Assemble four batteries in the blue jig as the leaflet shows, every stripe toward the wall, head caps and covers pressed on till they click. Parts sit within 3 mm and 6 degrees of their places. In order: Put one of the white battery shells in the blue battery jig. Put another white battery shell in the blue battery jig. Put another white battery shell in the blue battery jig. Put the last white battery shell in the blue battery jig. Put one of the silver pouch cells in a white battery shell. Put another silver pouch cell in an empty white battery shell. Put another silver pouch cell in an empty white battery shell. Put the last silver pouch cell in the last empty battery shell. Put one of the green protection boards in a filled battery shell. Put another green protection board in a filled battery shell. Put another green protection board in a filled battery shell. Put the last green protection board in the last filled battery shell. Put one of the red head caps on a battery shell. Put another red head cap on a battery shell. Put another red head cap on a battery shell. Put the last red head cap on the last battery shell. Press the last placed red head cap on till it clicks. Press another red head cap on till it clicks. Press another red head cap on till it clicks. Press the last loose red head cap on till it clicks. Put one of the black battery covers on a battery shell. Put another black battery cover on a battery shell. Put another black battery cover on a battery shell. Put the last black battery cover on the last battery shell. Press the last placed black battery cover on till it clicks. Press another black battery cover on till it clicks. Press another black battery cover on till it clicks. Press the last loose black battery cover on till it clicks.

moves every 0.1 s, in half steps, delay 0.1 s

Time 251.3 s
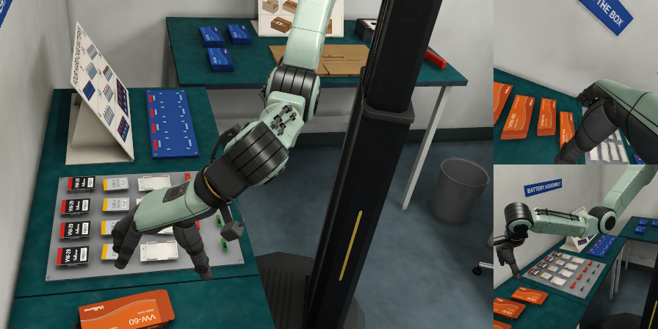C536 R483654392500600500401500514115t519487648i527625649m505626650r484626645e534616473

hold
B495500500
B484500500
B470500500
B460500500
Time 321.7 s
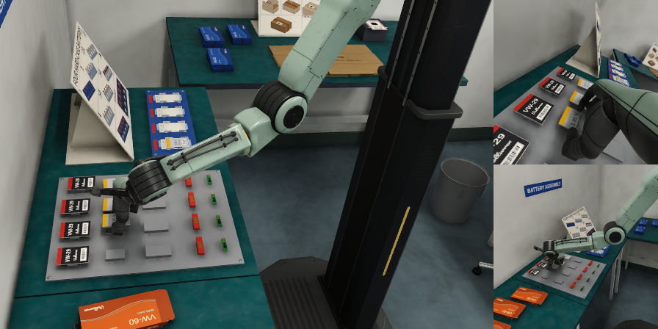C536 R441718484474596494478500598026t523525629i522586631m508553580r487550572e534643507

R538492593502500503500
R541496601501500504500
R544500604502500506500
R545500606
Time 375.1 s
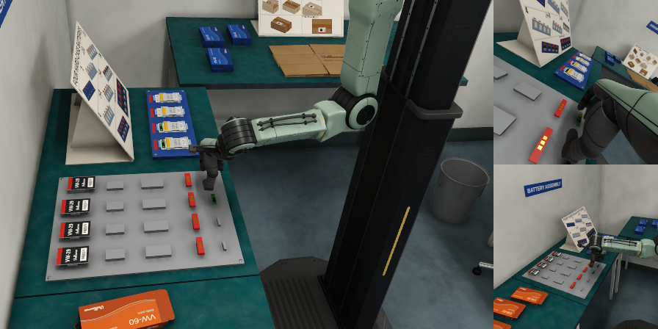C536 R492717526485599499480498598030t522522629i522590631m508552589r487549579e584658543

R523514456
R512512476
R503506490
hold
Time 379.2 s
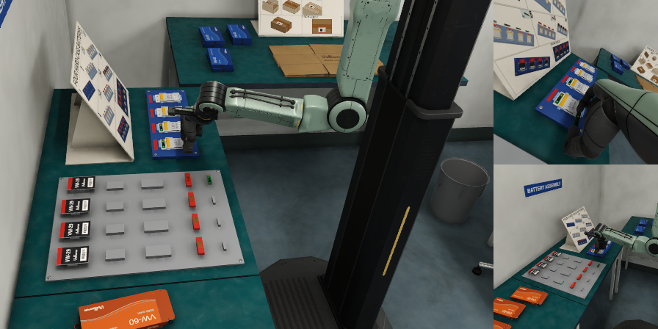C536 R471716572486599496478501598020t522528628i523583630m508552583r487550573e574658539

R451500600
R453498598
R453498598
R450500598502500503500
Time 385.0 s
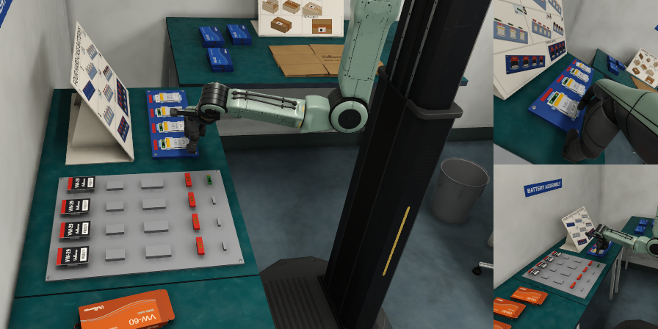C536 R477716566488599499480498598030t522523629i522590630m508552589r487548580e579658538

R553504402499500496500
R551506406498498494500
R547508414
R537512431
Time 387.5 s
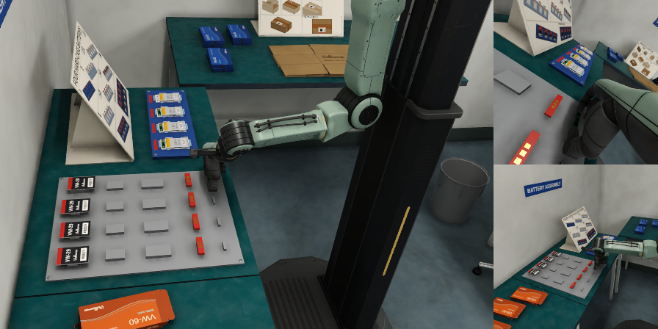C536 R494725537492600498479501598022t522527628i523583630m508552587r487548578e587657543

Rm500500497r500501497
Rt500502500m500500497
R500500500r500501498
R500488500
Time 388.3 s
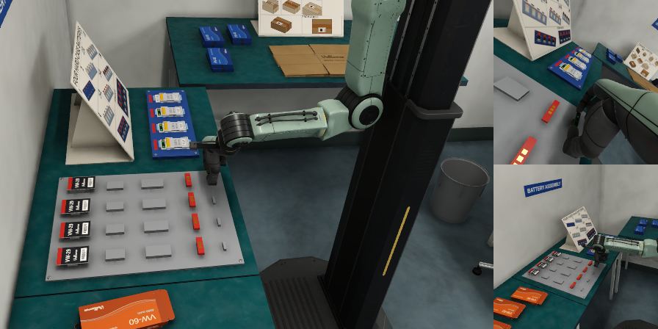C536 R492719539492600497479501598021t522528629i523583631m508552583r487550573e588657543

R466482572
R457488588501500502500
R452494597502500503500
R452498601502500503500
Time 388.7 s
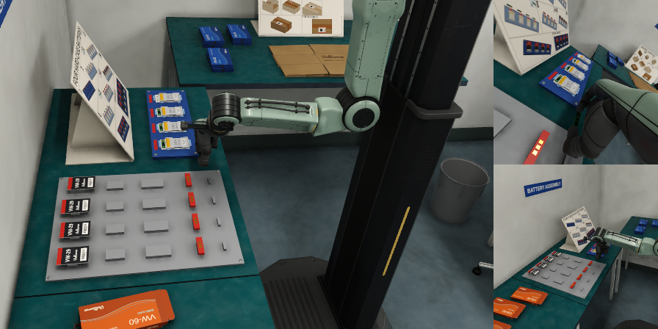C536 R485716555492600497479501598021t522528629i523583631m508552583r487550573e586658540

R452500601502500503500
R452500601504502505500
R451498600504502505500
R451498600
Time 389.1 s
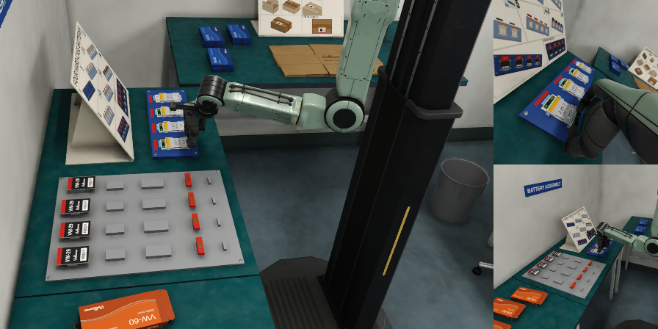C536 R474716577490599497479501598021t522528629i523583631m508552583r487550573e577658538

R451500600502500503500
R452500601504500505500
R451498600
R450498601502502503500
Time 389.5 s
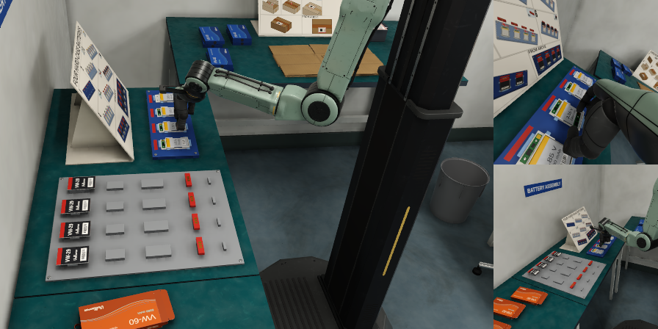C536 R463716599488599497479500598021t522528629i523583631m508552583r487550573e564657543

R451498600501502504500
R452498601
R451498600504500505500
R451500600
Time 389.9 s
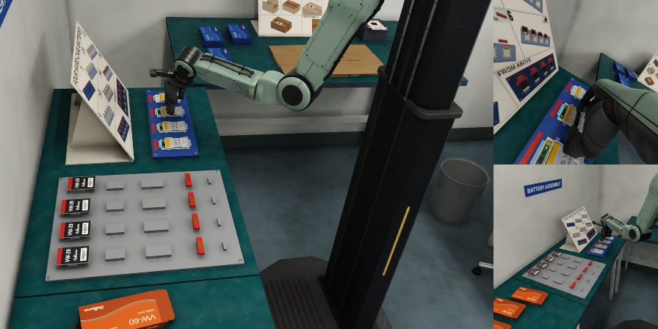C536 R453716621486599497479500598021t522528629i523583631m508552583r487550573e549653552

R453504598
R456508586
R463514571502502503500
R475518548
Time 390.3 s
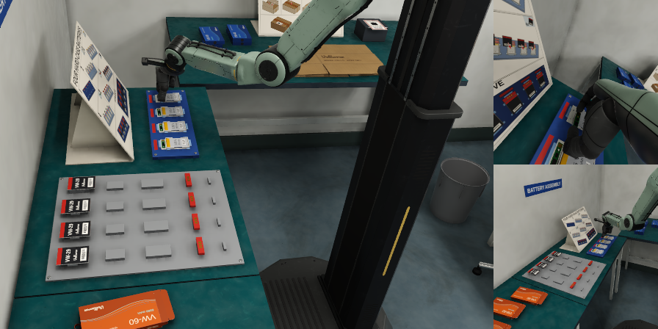C536 R443718641485599498479499598021t522528629i523583631m508552583r487550573e534645566

R488518524501500502500
R496512508
R498504501
hold
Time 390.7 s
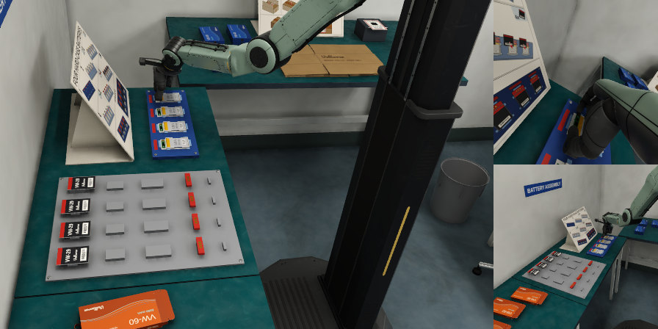C536 R440721646484599498479499598021t522528629i523583631m508552583r487550573e527639572

hold
R499506498501502502500
R497510500
R498512501500502500500
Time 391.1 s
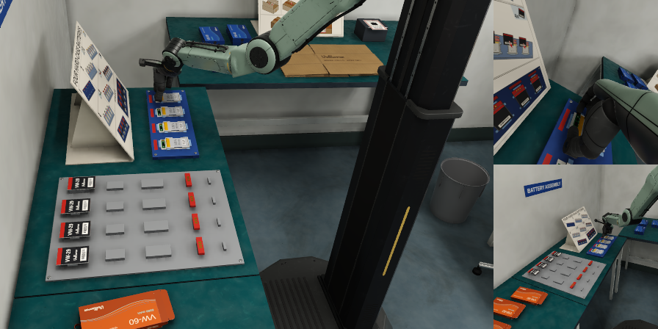C536 R440722646484599499480498598021t522528629i523583631m508552583r487550573e527639572

R498510501500502500500
R500508500
R500506500
R500504500
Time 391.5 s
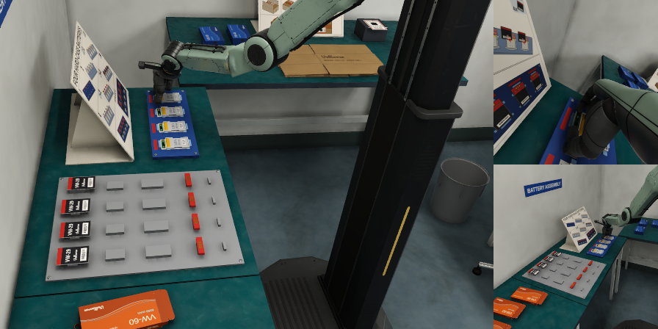C536 R440724646484599499481498598021t522528629i523583631m508552583r487550573e526638573

R499502498
R500502500
R498502501
R498502501
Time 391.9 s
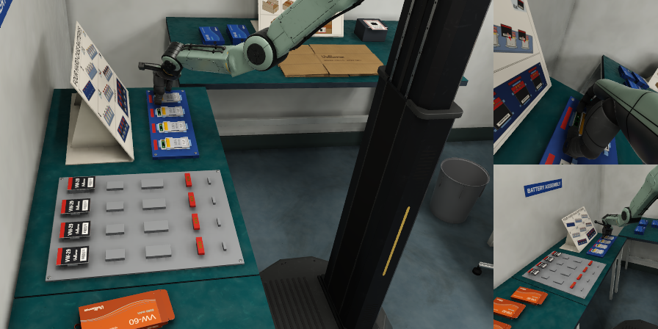C536 R440725646484599499481498598021t522528629i523583631m508552583r487550573e525637573

R500502500
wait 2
Ri500499500
Rt500500501i500499500
Rt500499500i500501500
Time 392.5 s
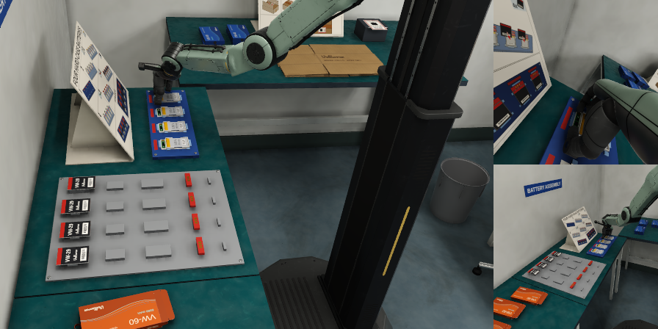C536 R440725647484599499481498598021t522528629i523583631m508552583r487550573e525637574

hold
Rt500498500i500502500
Rt500498500i500502500
Rt499493501i499505500
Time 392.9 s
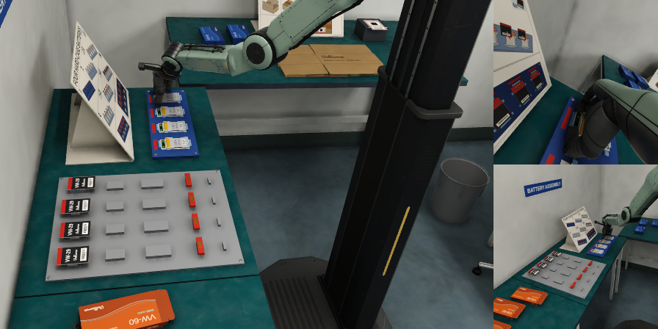C536 R440725647484599499481498598022t522527629i523584631m508552583r487550573e525637574

Rt499493502i499505500m500500503r500499503
Rt499493502i499504499m500500505r500499505
Rm500500505r500499505
R502498499m500500504
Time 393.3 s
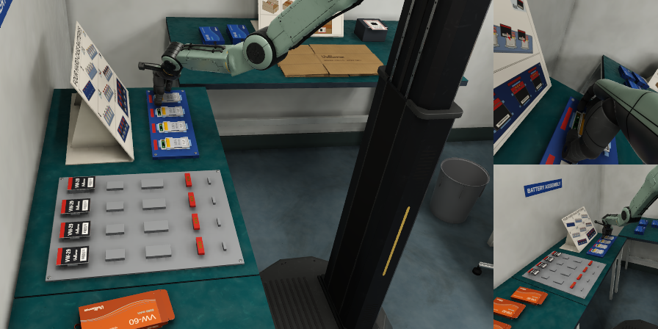C536 R440725647484599499481498598030t521522630i522589631m508552585r487549576e525637574

R500486500t500501500r500500502
R500474500498500504500t501502499
R502466499495498511500t501503498
R506468501495498516500
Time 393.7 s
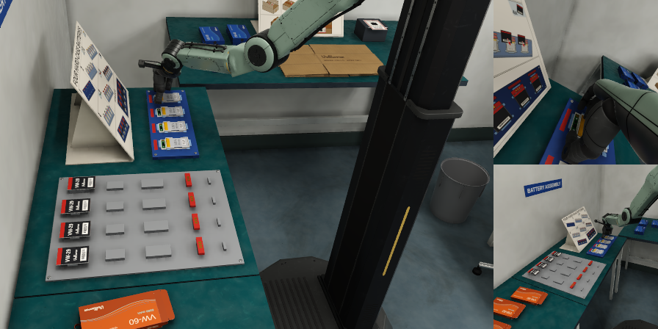C536 R439722646482598498481498598032t521520630i522590630m508552589r487548579e527638573

R504470502494496519500
R501470502495496516500
R501474502
R500482500
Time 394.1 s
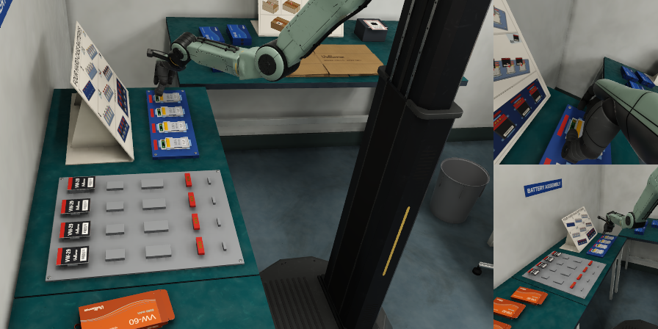C536 R440714647470595494479500598030t522522629i522590630m508552589r487548580e535644570

R499492498
hold
hold
hold
Rt500499504i499504506
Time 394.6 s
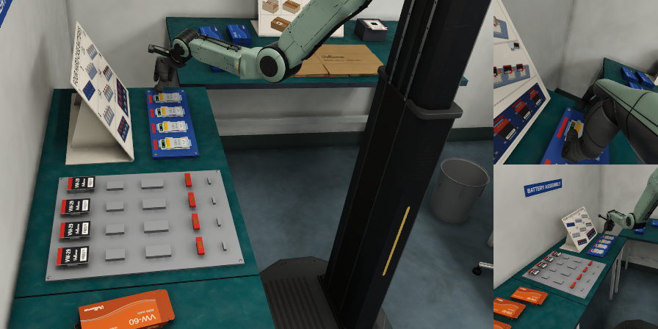C536 R440712646470595493479500598030t522522629i522590630m508552589r487548580e535644570

Rt501490515i498514516
Rt500477519i498527518
Rt498470514i499528510
Rt498477505
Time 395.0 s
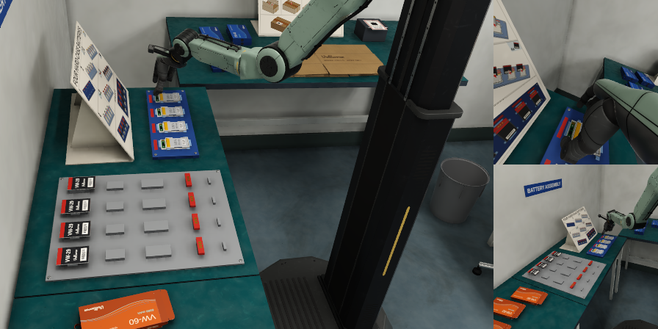C536 R440712646470595493479500598058t522506646i519613649m508552589r487548580e535644570

Rt498489499i501507499
Rt499495499
Ri500501500
R502498499t499504501i499494502
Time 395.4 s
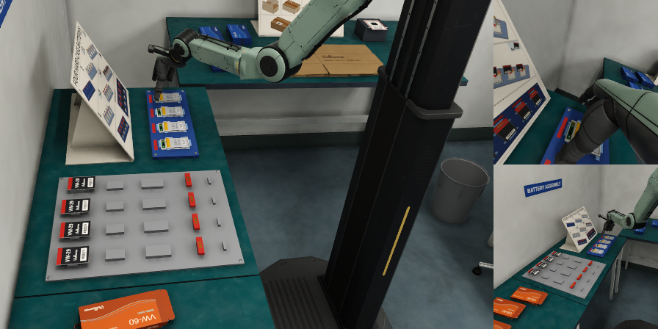C536 R440712646470595493479500598081t520488648i520625648m508552589r487548580e535644570

R502494496t500509501i500489502
R503490493t500512501i500486501
R506492478t500511500i500488500
R513498456t500511500i500490500
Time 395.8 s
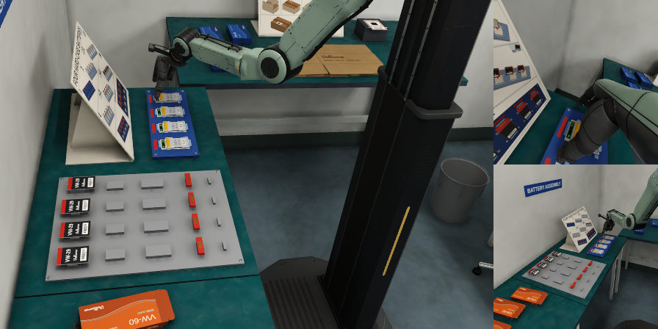C536 R440711645470595493479500598065t520498649i520612650m508552589r487548580e536644569

R520500432t500511500i500491500
R525500412t500511500i500490500
R530500402t500502500i500498500
R529502397i499500500
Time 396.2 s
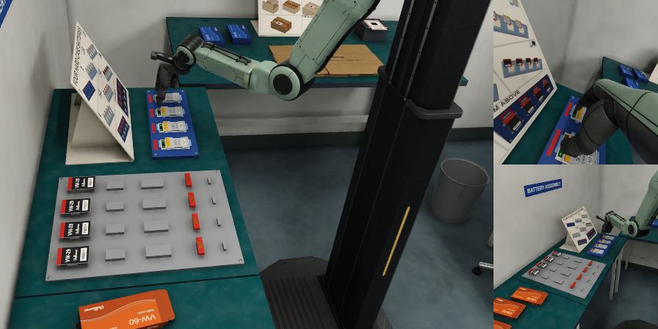C536 R445711629470595494479500598046t520511649i520600650m508552589r487549580e544650560

R529502397t500501500i500498500
R529502397t499504500
R531502396
R531502396t500502500i500498500
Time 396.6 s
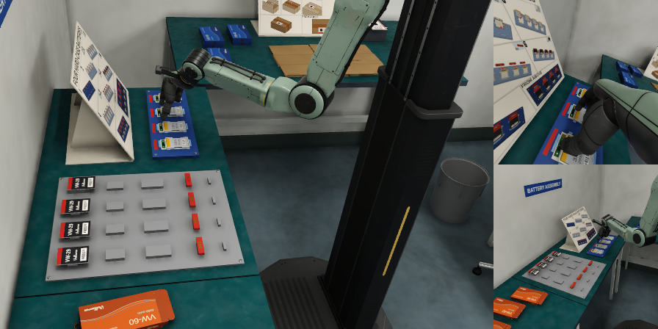C536 R452711607470595494479499598044t519513649i519598650m508552589r487549580e557656548

R531502396t500505500i500494500m500500497r500500497
R529502397t500502500i500499500m500500501r499500500
R529502397t500501500i500501500m500500501r500500501
R531502396
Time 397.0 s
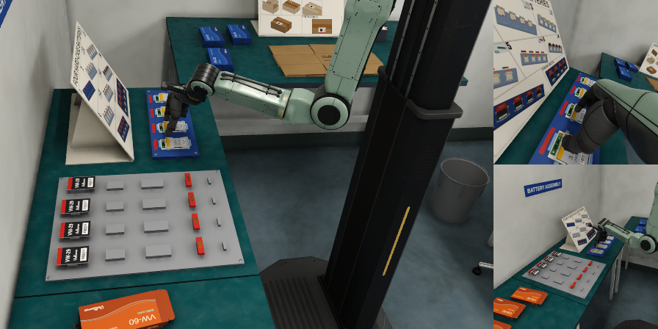C536 R459711584470595494479499598039t519516649i519595650m508552589r486548579e569658540

R531502396
R529502397
R529502397
R528502396
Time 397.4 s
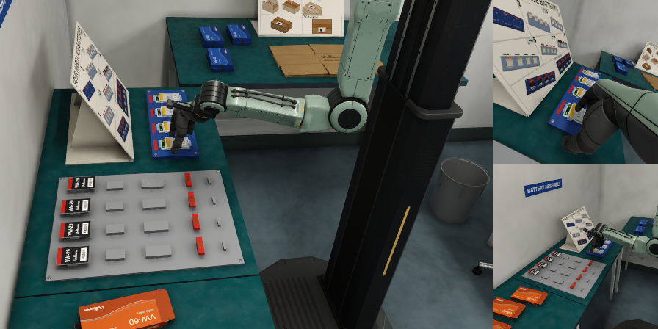C536 R466711562470595495479499598040t519515649i519597650m508552590r487549580e579658538

R530502394
R530502394
R531502396
R531502396
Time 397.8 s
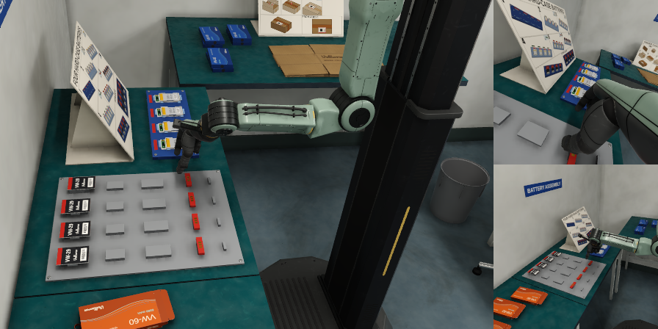C536 R473711539469595495479499598040t519515649i519597650m508552590r487549580e582658540

R528502396
R528502396
R530502394
R530502394
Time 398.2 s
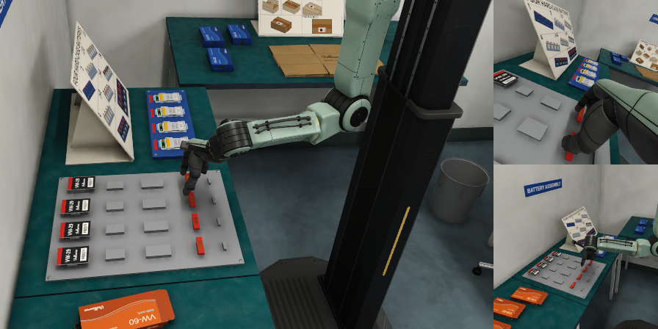C536 R480711516469595495479499598040t519515649i519597650m508552590r487549580e579658540

R530500394
R530502394
R530502394
R530504394
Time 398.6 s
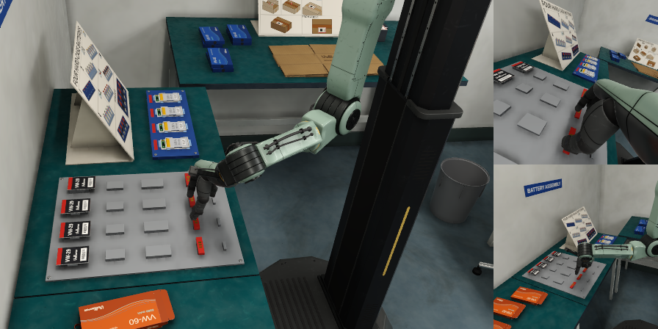C536 R487711494469595494479499598040t519515649i519597650m508552590r487549580e572658534

R527508404
R524512414
R517516438
R510518463
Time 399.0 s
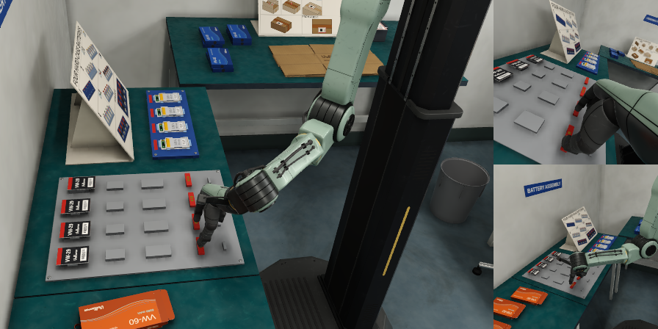C536 R493714473469595494479499598040t519515649i519597650m508552590r487549580e566656521

R503512483
R501504494
hold
hold
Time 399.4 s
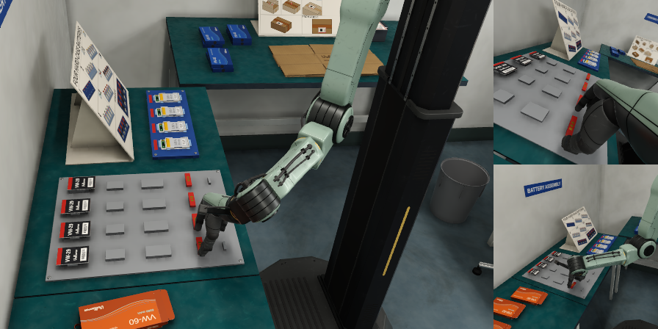C536 R494716471470595494479500598040t519515649i519597650m508552590r487549580e565656519

R501512502
R501522502499498498500
R501526502
R501522502
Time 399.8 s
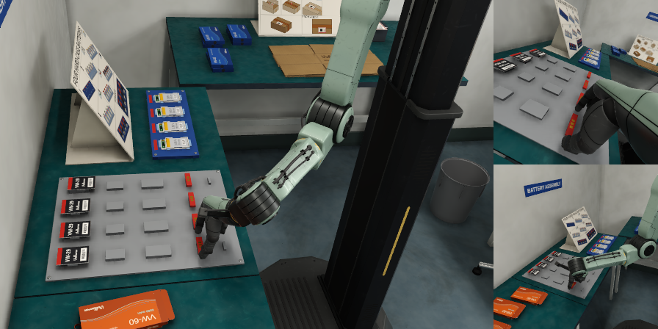C536 R494719471471595493478500598040t519515649i519597650m508552590r487549580e565656519

R500512500
hold
hold
Rt500501500i500498500
Rt500505500i500495500
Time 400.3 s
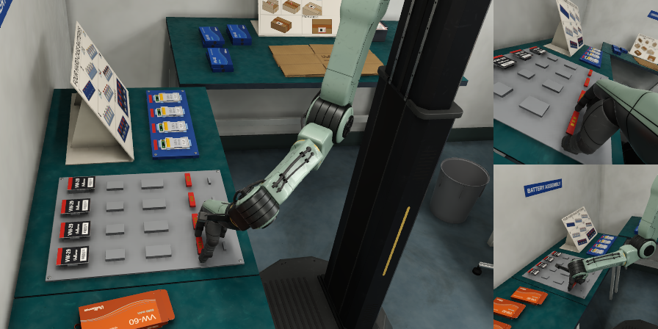C536 R494721471471595493478501598040t519515649i519597650m508552590r487549580e565656519

Rt500508500i500491500
Rt500510500i500495500
Rt500504500i500494500
Rt500501499i500496499m500500499r500500499
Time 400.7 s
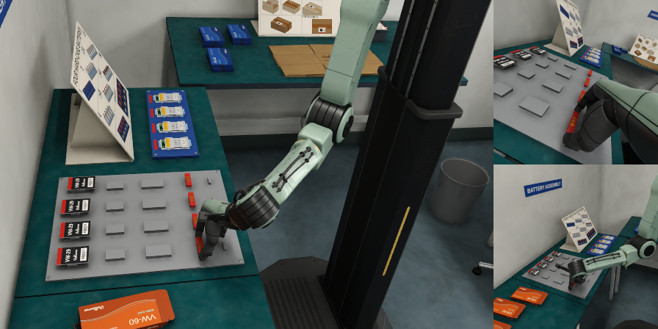C536 R494721471471595493478501598031t519522649i519591650m508552590r487549580e565656519

Rt501502499i501493499m500500496r500500496
Rt500504499
Rt501507500m500500496r500500496
Rt500507500m500500496r500500497
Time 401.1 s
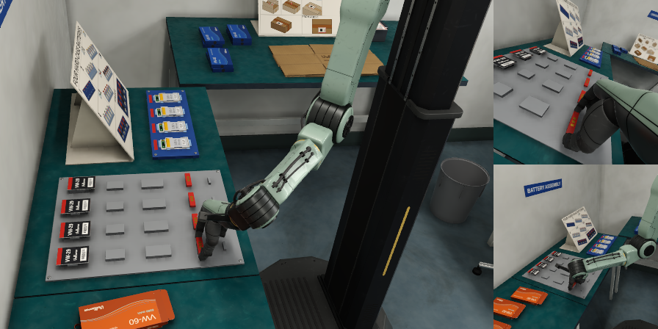C536 R494721471471595493478501598032t520520649i520589650m508552585r487549576e565656519

Rm500500496r500500497
R500498500
R500486500t500505499i500494499m500501498r500501498
R500474503
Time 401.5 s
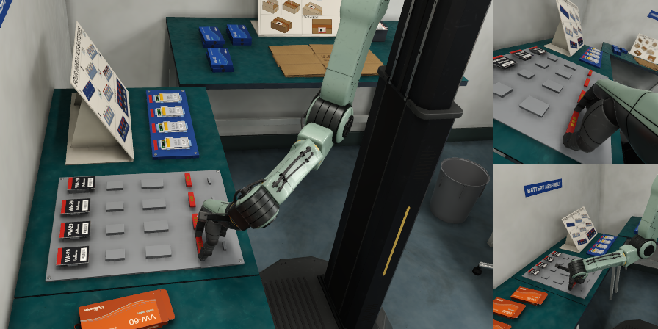C536 R494721471471595493478501598031t520521649i520590650m508552582r487549573e565656519

R497468510
R494468522
R485472541
R477478561
